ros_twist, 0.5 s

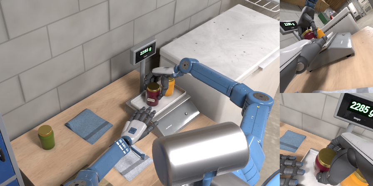R 794 -660 193, 9 33 -94, 100 0 9, 77, tips 22 16 177, 30 115 178, 5 113 178, -18 107 173, -39 110 155. L 694 -490 36, 18 -51 -84, -29 79 -54, 42, tips 79 -147 106, 38 -204 137, 6 -218 145, -25 -206 138, -56 -171 125. Camera -162 452 1490, 51 -54 -67, -70 -71 3

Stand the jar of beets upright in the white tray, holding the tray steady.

right_twist: {linear: {x: -0.017, y: -0.046, z: 0.119}, angular: {x: 0.00, y: 0.00, z: 0.00}}
right_gripper: {position: 0.109}
right_thumb: {thumb_x: -0.002, thumb_y: -0.027, thumb_z: 0.000}
right_index: {index_x: 0.000, index_y: 0.027, index_z: 0.000}
right_middle: {middle_x: 0.002, middle_y: 0.031, middle_z: 0.000}
right_ring: {ring_x: 0.000, ring_y: 0.044, ring_z: 0.000}
right_little: {little_x: 0.001, little_y: 0.039, little_z: -0.005}
left_twist: {linear: {x: 0.000, y: 0.000, z: 0.000}, angular: {x: 0.00, y: 0.00, z: 0.00}}
left_gripper: {position: 0.042}
left_thumb: {thumb_x: 0.000, thumb_y: 0.000, thumb_z: 0.000}
left_index: {index_x: 0.000, index_y: 0.000, index_z: 0.000}
left_middle: {middle_x: 0.000, middle_y: 0.000, middle_z: 0.000}
left_ring: {ring_x: 0.001, ring_y: -0.002, ring_z: -0.001}
left_little: {little_x: 0.000, little_y: 0.000, little_z: 0.000}
